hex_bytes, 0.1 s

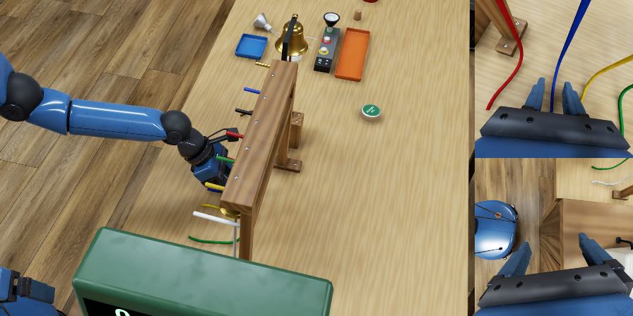R -358 940 534, 34 89 32, 94 -33 -9, 94. L 20 1064 897, 62 78 -7, -12 0 -99, 36. Camera 1926, 1 73 68, 100 -2 0

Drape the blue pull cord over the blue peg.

8008008008008008000007EE80380E8008008009CD
